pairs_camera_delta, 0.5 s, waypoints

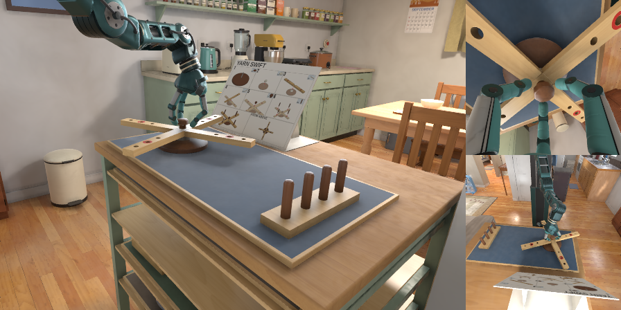R -155 -109 987, -26 90 35, -96 -29 3, 46, tips 0 -31 152, 28 16 152, -27 16 152. Base. Camera 332, 4 -94 -34

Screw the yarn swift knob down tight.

position x=-1 y=+0 z=+1 rotation rx=+2.3 ry=-50.1 rz=-18.2 grip=+1 thumb thumb_x=+0 thumb_y=+0 thumb_z=+0 index index_x=-1 index_y=+0 index_z=+0 middle middle_x=+0 middle_y=+0 middle_z=+0 | base forward=+0 left=+0 turn_left=+0.0
